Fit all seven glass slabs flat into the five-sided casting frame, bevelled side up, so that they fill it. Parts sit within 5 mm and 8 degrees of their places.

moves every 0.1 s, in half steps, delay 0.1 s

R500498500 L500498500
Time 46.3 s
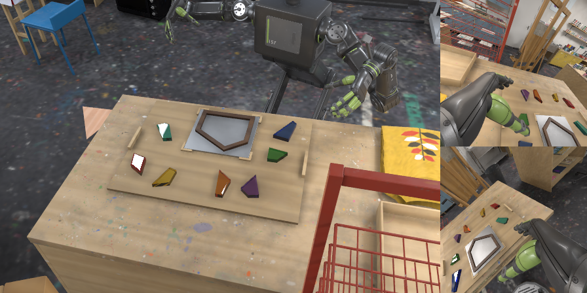C546 R455708616552557437415533460096t515488623i521606624m504606625r487607622l472604602e445731706 L579711507415552504504498600096t515512623i521394624m504394625r487393622l472396602e647754556

R500494500 L500494500
R502484501e500486500 L502484501e500486500
R502470501e501474498 L501470503e501472503
R500456500e500458500 L502456501e500458500
R500446500e501442507 L500448500e500450496
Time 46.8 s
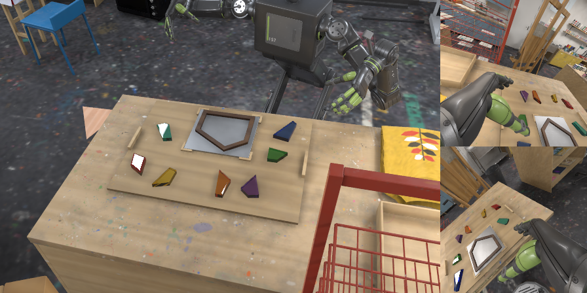C546 R455704616552557437415533460096t515488623i521606624m504606625r487607622l472604602e445728706 L579707507415552504504498600096t515512623i521394624m504394625r487393622l472396602e647750556

R500446500e501442507 L500448500e500450496
R501452503e500454500 L502452501e500454500
R502456501e499460497 L502456501e500456500
R502458501e500460500 L499456502e500458500
R500456500e500458500 L499456502e500458500
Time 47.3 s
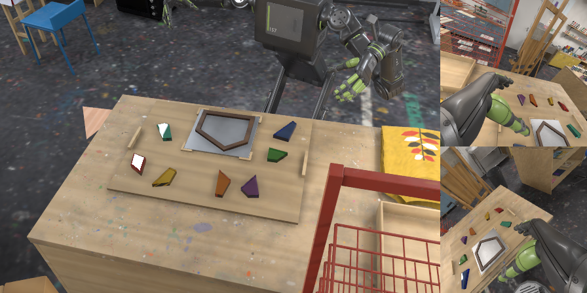C546 R455691616552557437415534460096t515488623i521606624m504606625r487607622l472604602e445714707 L579694507415552504504498600096t515512623i521394624m504394625r487393622l472396602e647738555

R501456503e500458500 L502456501e500458500
R501458503e500462500 L502460501e500462500
R502462501e500464500 L502462501e500464500
R502464501e501466498 L501462503e499464502
R502470501e500480491 L502470501e499470506
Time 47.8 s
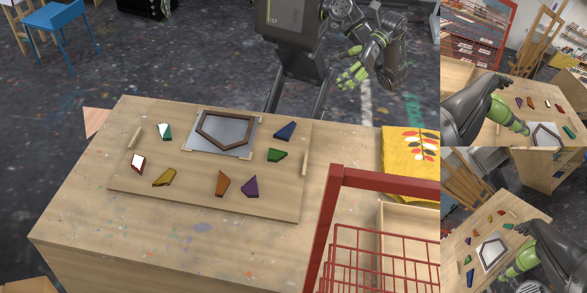C546 R455680616552557437415534460096t515488623i521606624m504606625r487607622l472604602e445703707 L579683507415552504504498600096t515512623i521394624m504394625r487393622l472396602e647727555

L502484501e499484506
hold
L501500503
hold
hold
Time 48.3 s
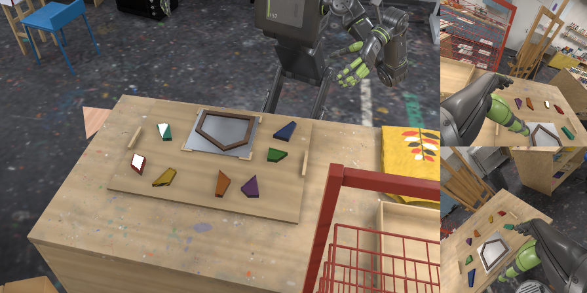C546 R455678616552557437415534460096t515488623i521606624m504606625r487607622l472604602e445701706 L579681507415552504504498600096t515512623i521394624m504394625r487393622l472396602e647723556

R501496503 L501496503
B502496505
B506487515
B512476527
B518466539
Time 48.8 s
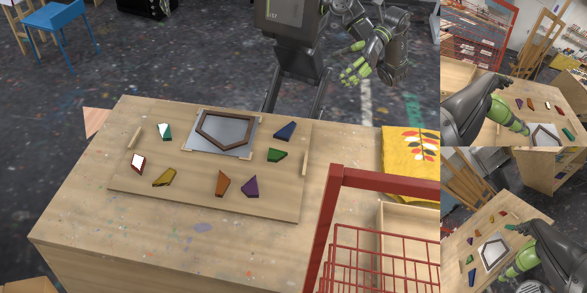C546 R455677614553558438415533459096t515488623i521606624m504606625r487607622l472604602e442701704 L581681508414552503502498600096t515512623i521394624m504394625r487393622l472396602e646723558

B523458549
B527451557
B530446563
B531443567
B532442569
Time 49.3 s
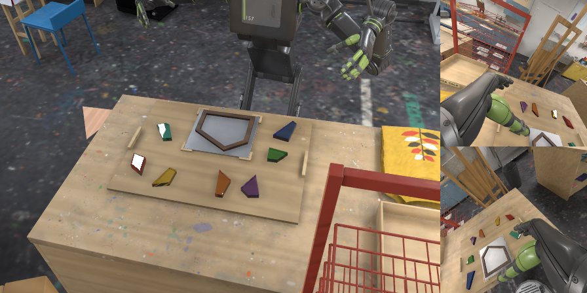C546 R435677592565557450426533442096t515488623i521606624m504606625r487607622l472604602e409701680 L580680514416552484481499598096t515512623i521394624m504394625r487393622l472396602e637723574

B532444566
B530447562
B527452557
B522459549
B517467539
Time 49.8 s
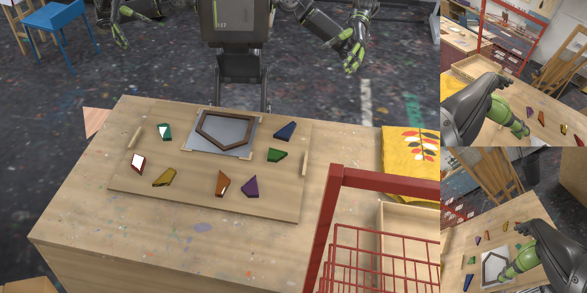C546 R420678561575557467442534426096t515488623i521606624m504606625r487607622l472604602e374700641 L579680519422552465459498591096t515512623i521394624m504394625r487393622l472396602e621723593

B512476528
B507487516
hold
hold
hold
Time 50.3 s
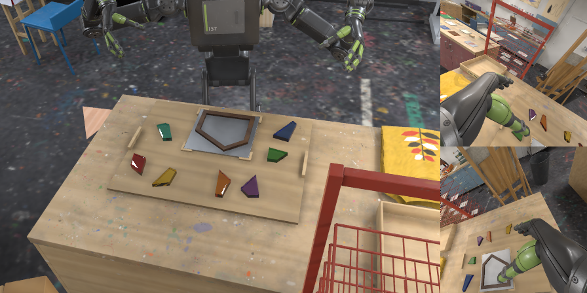C546 R418678552577557472447534422096t515488623i521606624m504606625r487607622l472604602e364700624 L580681522425552460452498588096t515512623i521394624m504394625r487393622l472396602e614723599

hold
hold
hold
hold
hold
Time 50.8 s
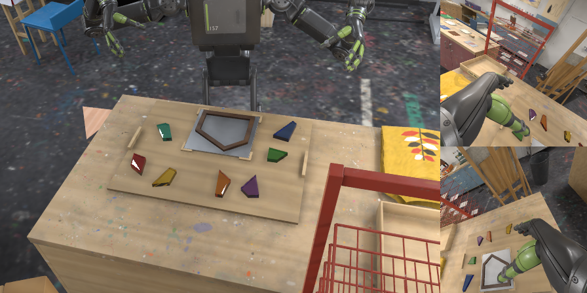C546 R418678552577557472447534422096t515488623i521606624m504606625r487607622l472604602e364701624 L580681522425552460452498588096t515512623i521394624m504394625r487393622l472396602e614723598

hold
hold
Li498500500m500512501r500507501l500501500
Li496500500m500543488r500533498l502518507
Li495500500m501559464r502562474l505549500
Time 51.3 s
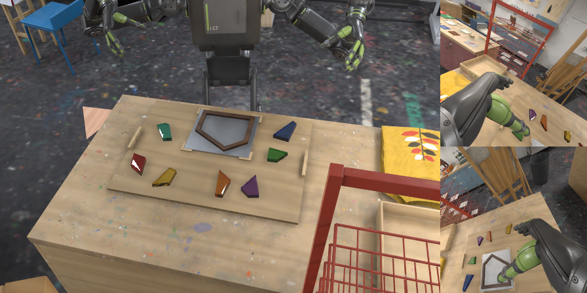C546 R418677552577557472447534422096t515488623i521606624m504606625r487607622l472604602e364700624 L580681522425552460452498588096t515512623i520394624m504401626r487397622l472397603e614723598

Lm502545454r502556453l507563475
Li498500500m502521465r503532451l505545455
Ll503517458
Lm501502493r500501490l500501479
Lm500500495l501500496
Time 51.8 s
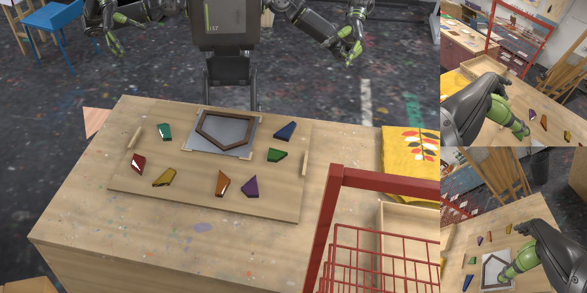C546 R418677552577557472447534422096t515488623i521606624m504606625r487607622l472604602e364700624 L580681522425552460452498588071t515512623i516395624m506457579r490460570l478462564e614723598

L496508505501498498500t500490501i499510501r500499496l501500497
L488530507503494495500t500492502i500507502m500500498
L479554512505490489500t500495501i500504501l500499498
L470576516509486486500t500496501i500505501
L464588518511484483500t500481502i500520502m500500498r500500498l500499498
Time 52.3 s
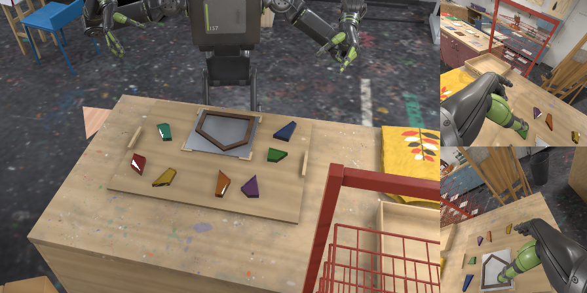C546 R418677552577557472447534422096t515488623i521606624m504606625r487607622l472604602e364700624 L577689523430557457447499585061t515505625i515401626m506457574r490460566l479461560e613726601

L462594519511482481500t500497500i500503500m500500501r501500500l501500500
L463594517513482482500t500486501i500512501m500500499r500500498l500500499
L463594517512482484500t500507498i500491498m500500501r500500501l500500501
L463594517514482485500t500495500i500505500m500500499r500500499l500500499
L463596517515482483500t500509498i500491498m500500501r500500501l500500501
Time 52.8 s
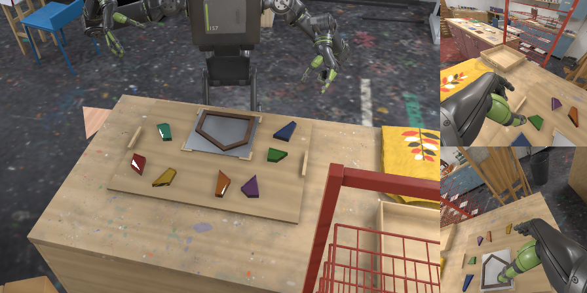C546 R418677552577557472447534422096t515488623i521606624m504606625r487607622l472604602e364700624 L568716527447572454434499575045t515494626i515412627m506457574r490460565l479461559e610736610

L463594516515482483500
L463594516516482486500
L465594516516482486500
L465596516516482486500
L466590515515484487500
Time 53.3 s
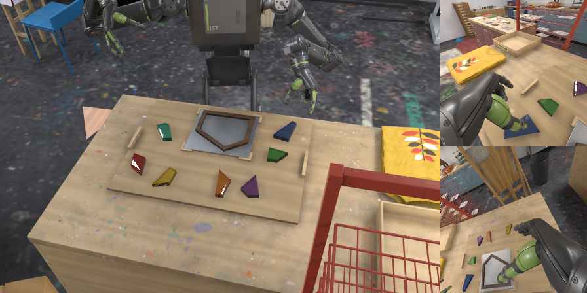C546 R418677552577557472447534422096t515488623i521606624m504606625r487607622l472604602e364700624 L559740531464583458423500564055t515501624i515405625m506457574r490460566l478461560e603744611

L470578512514486489500
L478560509512488493500
L486542506507492495500
L493524505504496497500
L498510504
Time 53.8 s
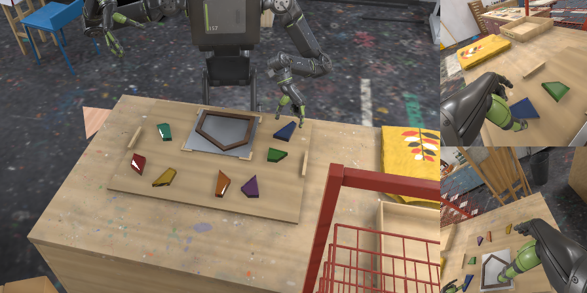C546 R418677552577557472447534422096t515488623i521606624m504606625r487607622l472604602e364700624 L552760534477591464416500554055t515501624i515405625m506457574r490460566l478461560e593751611

hold
hold
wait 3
L503496504
hold
hold
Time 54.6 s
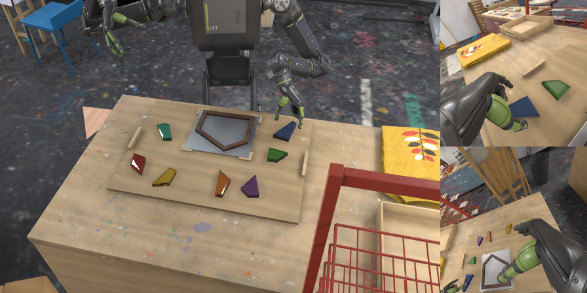C546 R418677552577557472447534422096t515488623i521606624m504606625r487607622l472604602e364700624 L552760535477591464416500554055t515501624i515405625m506457574r490460566l478461560e593752611

hold
L500510500t500493500i500506500e504498500
L496522500502500501500e503500504
L496530500i500506500
L496530500t500494500i500506500
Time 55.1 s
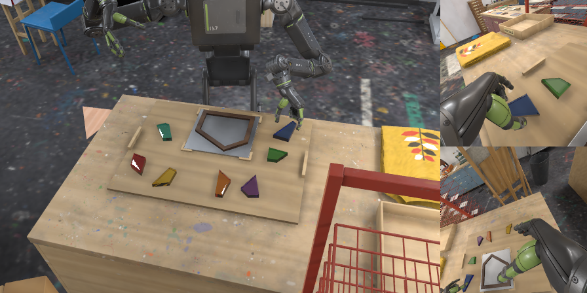C546 R418677552577557472447534422096t515488623i521606624m504606625r487607622l472604602e364700624 L551763534477591465416500554047t515495624i515411625m506457574r490460566l478461560e593752611

L497532501t500494500i500506500
L499528502i500506500
L502522501t500495500i500506500
L502512501t500496500i500506500
L502504501t500496500i500505500
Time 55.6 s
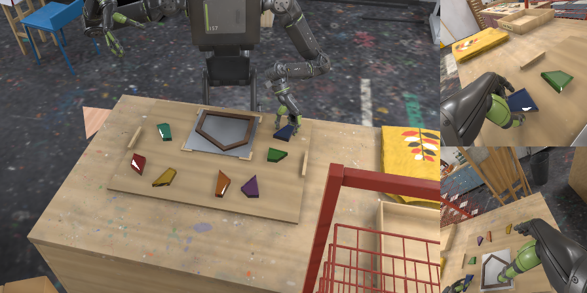C546 R418677552577557472447534422096t515488623i521606624m504606625r487607622l472604602e364700624 L551771534477591465416499554035t515488624i515419625m506457574r490460566l478461560e593753615

Lt500496500i500505500
Li500505500
Lt500496500i500499500
Lt500496500
Lt501495500i501506500m500500499l501500499
Lt501489498i501514498m500500497r500500497l501500497
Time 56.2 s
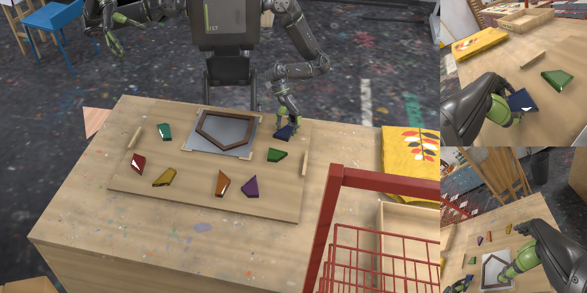C546 R418677552577557472447534422096t515488623i521606624m504606625r487607622l472604602e364700624 L551771534477591465416499554029t515483624i515423625m506457574r490460566l478461560e593753615

L504500502t502484497i502519496
Lt501484497m500500497r500500497
Lt501482497i502517497m500500497r500500497l501500498
Lm500500497l501499498
Lm500500497r500500497l500500498
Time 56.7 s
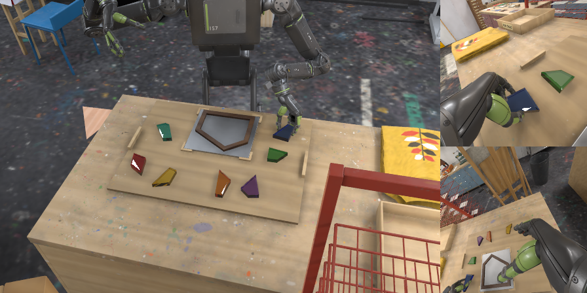C546 R418677552577557472447534422096t515488623i521606624m504606625r487607622l472604602e364700624 L551771534477591465416499554026t515482624i515426625m506456570r490460562l479461556e593753616

L502498501m500500497r500500497l500500498
L502496501
L500490500m500500497r500499497l500499498
L500472500500506500500
L499454502500512500500
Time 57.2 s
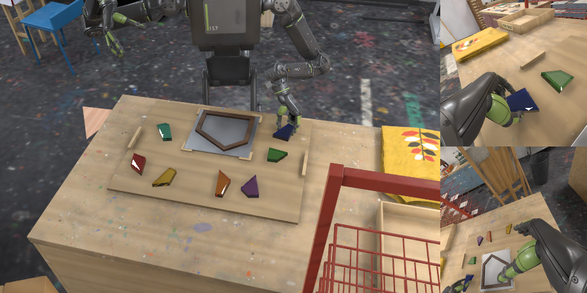C546 R418677552577557472447534422096t515488623i521606624m504606625r487607622l472604602e364700624 L551770534477591466416499554026t515482624i515426626m506456565r490460558l479460553e593753615

L494456504500522500500m500499498r499499499l500499499
L484464506500532500500e529476494
L479474507500538500500e534474499
L474480507500538500500m500499499r500499499l500499499e529478501
L471486508499538502500e524482501
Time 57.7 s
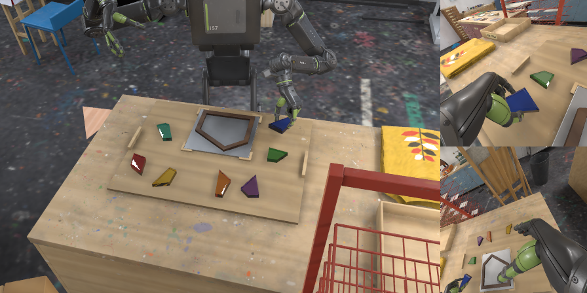C546 R418677552577557472447534422096t515488623i521606624m504606625r487607622l472604602e364701624 L546761535469591473433500574026t515482624i515426626m506455563r490459557l478459552e598748613

L470488507499538502500e523482502
L470492507500538500500e522482500
L470492507500538500500
L470496507500538500500
L470496507499538502500
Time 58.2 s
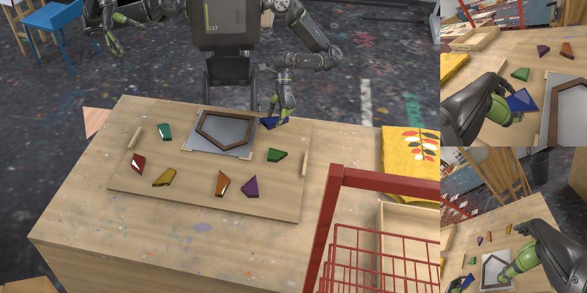C546 R418677552577557472447534422096t515488623i521606624m504606625r487607622l472604602e364700624 L538760538462591485463500593027t515482624i515426626m506455563r490458556l478458551e604744612

L470496507499538502500
L469496509500538500500
L469496509500536500500
L468496507500538500500
L468496507500538500500
